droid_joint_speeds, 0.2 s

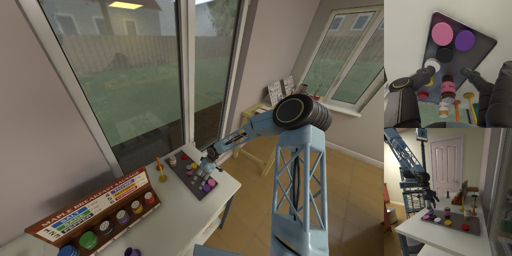R joints 13 46 38 116 -39 24 -109, 625 231 96, 4 22 -98, -93 36 4, 59, tips 0 -42 176, 30 123 159, 0 40 178, -30 125 157. Torso joints 706. Base. Camera 27 217 929, 81 14 -57, 17 -99 0

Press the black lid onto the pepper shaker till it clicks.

[-0.09, 0.16, -0.21, -0.04, -0.13, -0.20, 0.07, 0.61, 0.000, 0.000, 0.000, 0.000, 0.000, 0.000, 0.000, 0.000, 0.000, 0.000, 0.000, 0.000, 0.001, 0.000, 0.000, 0.00]
